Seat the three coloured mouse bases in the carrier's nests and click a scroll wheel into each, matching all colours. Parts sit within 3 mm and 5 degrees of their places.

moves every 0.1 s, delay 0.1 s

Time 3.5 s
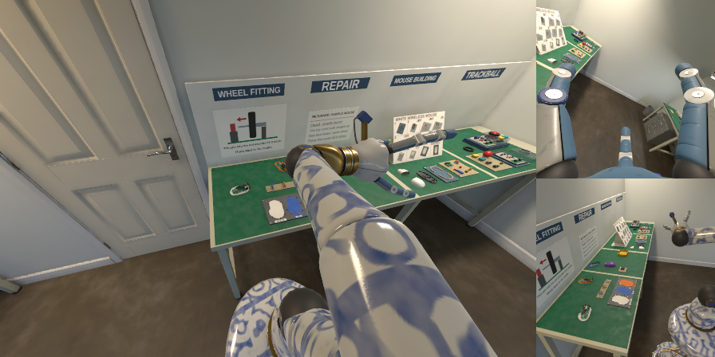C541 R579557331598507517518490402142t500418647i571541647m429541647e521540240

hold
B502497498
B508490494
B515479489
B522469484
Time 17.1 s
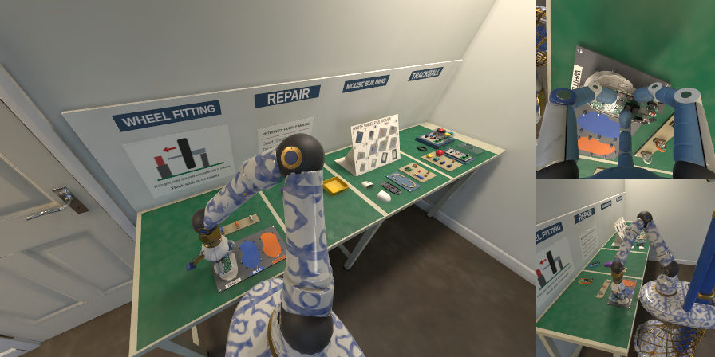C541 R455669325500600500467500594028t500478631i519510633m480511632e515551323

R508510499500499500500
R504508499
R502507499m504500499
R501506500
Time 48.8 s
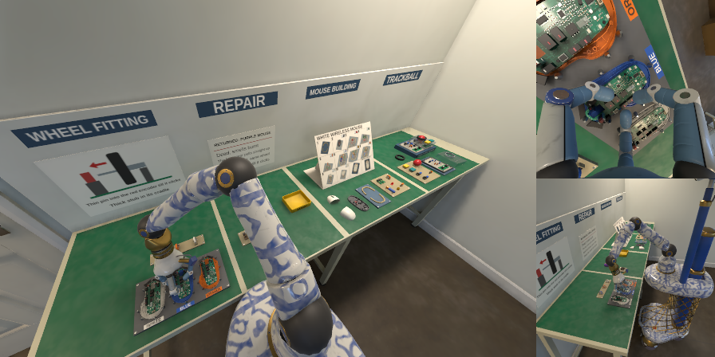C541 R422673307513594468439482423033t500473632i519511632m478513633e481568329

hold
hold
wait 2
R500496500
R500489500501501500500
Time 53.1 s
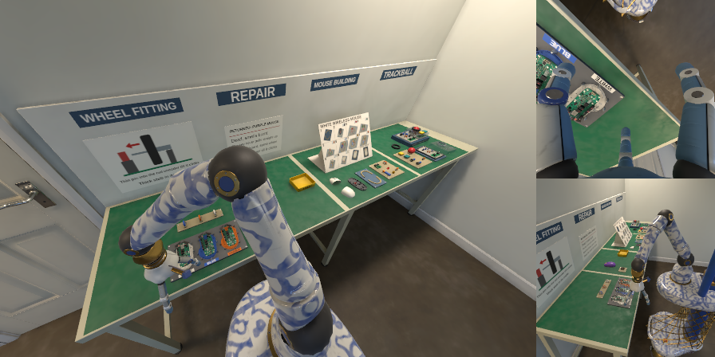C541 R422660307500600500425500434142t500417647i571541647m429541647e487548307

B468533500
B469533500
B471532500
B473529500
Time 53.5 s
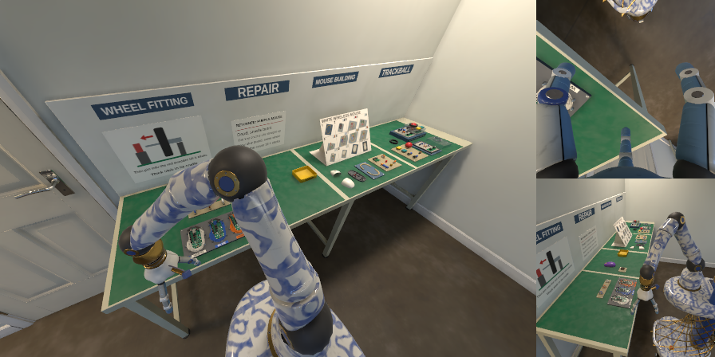C541 R422660307500600500425500434142t500417647i571541647m429541647e487548310

B475527500
B476525500
B479522500
B482518500
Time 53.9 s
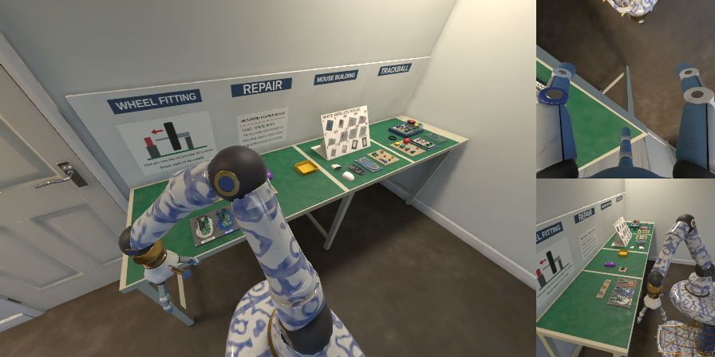C541 R422660307500600500425500434142t500417647i571541647m429541647e487548309

B486515500
B489512500
B492508500
B496504500
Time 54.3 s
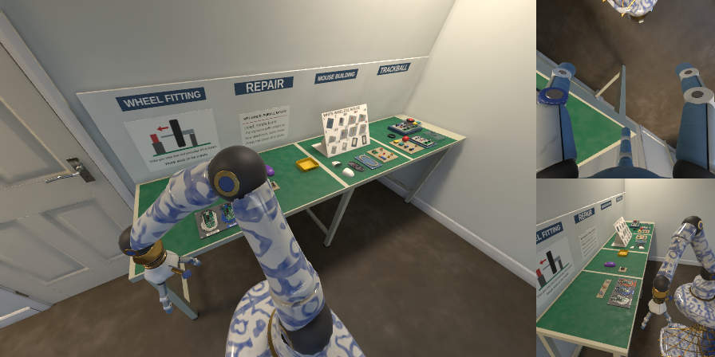C541 R422660307500600500425500434142t500417647i571541647m429541647e487548308

hold
hold
hold
hold
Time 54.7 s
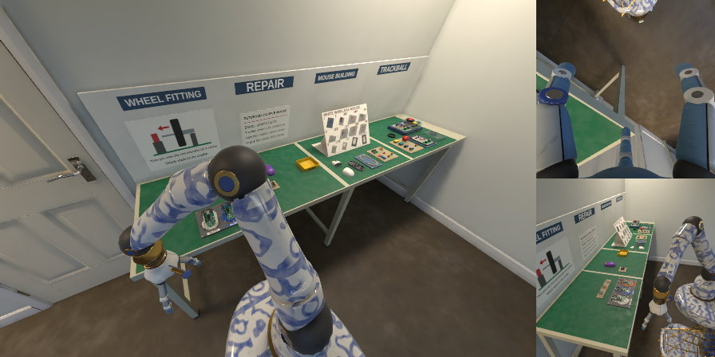C541 R422660307500600500425500434142t500417647i571541647m429541647e487548307

R500500512t500504500i497498500m503498500
R499500525501501500500t500509500i492496500m508495500
R499500536502504501500t500512500i490494500m510494500
R498499542504507503500t500510500i490495500m510494500
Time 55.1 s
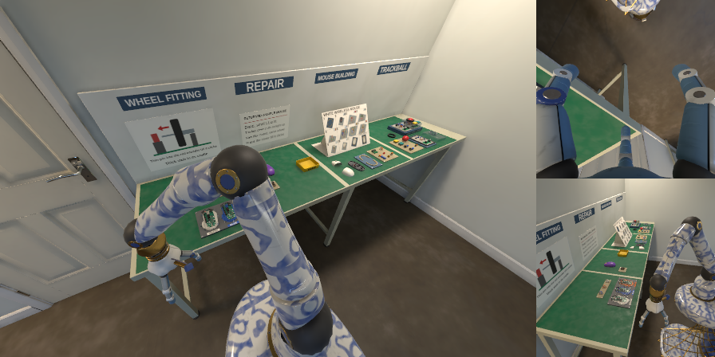C541 R422660314500600501425500434136t500424647i566538647m434538647e487549309

R499500545505509503500t500508500i491495500m509494500
R498500546506511504500t500506500i491495500m510494500
R498500546507512504500t500505500i491495500m510494500
R499499545507511505500t500506500i491495500m510495500
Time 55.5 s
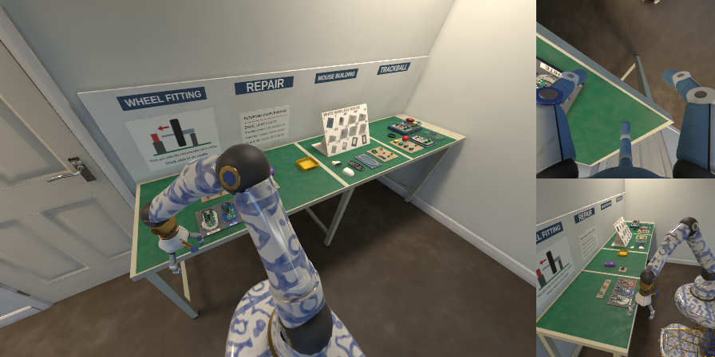C541 R421660334496600508416501446111t500434647i555532647m446531647e488550313

R499499546507511505500t500507500i491495500m510495500
R499500546506512505500t500508500i491494500m510494500
R498500546506511506500t500508500i490494500m510494500
R499500545506511506500t500508500i490494500m510494500
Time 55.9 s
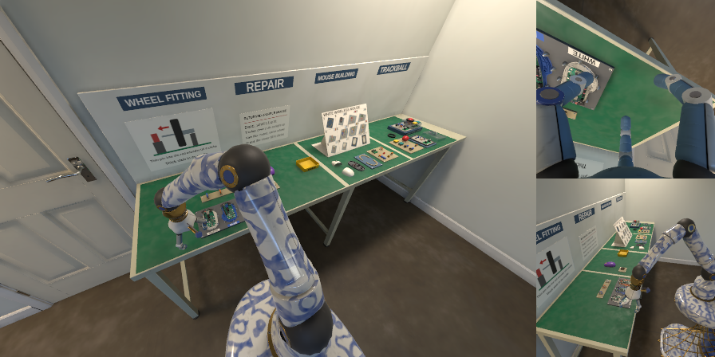C541 R421660353491598518408499461089t500443647i544525647m458525647e488552316

R499500545507511506500t500508500i490494500m510494500
R498500546506511506500t500508500i489494500m511494500
R498500546506511507500t500510500i489494500m511494500
R499500546506511507500t500512500i489494500m511494500
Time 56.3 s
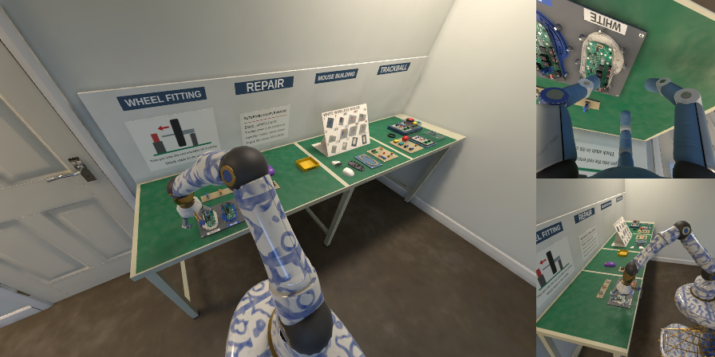C541 R420660373486595528403493476064t500452647i533519647m469518647e487556320

R499499545506511507500t500512500i489493500m511493500
R498500545505510508500t500513499i489493499m510494499
R498501545505510508500t500513499i494497499m505497499
R499501546505510508500t500513500i494497500m504498500
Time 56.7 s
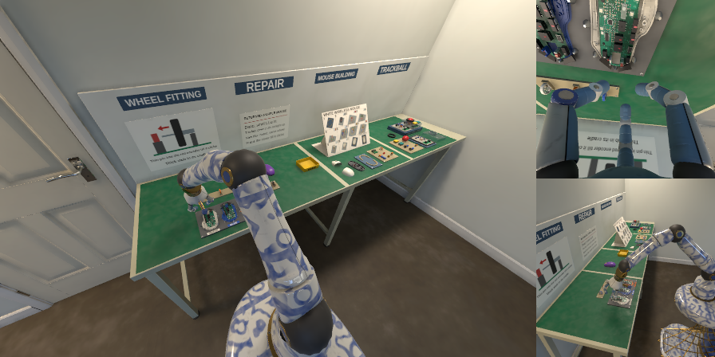C541 R419660393482591537402484490035t500467647i520511647m481511647e486561325

R498502545504509507500t500512500
R499504543504507506500t500502499i495497498m505497498
R499507534t500508496i486492493m514492493
R499507523501501502500t500501500i499499500m501499500
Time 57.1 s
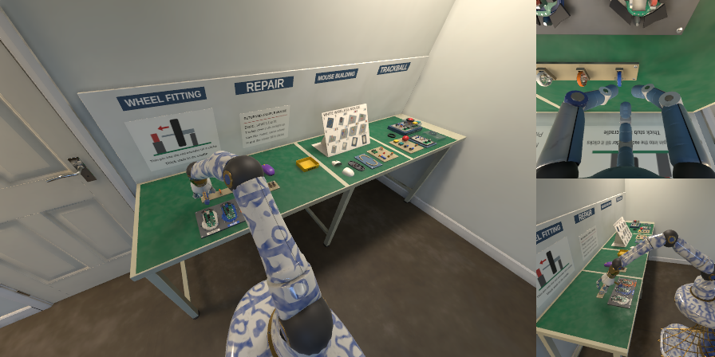C541 R419661410479587544403476500023t500479647i516509647m484509647e485569332

R499505512501501501500t500507499i494497498m505497498
Rt500510497i492495496m508495496
Rt500499501i505503502m495503502
Rt500497502
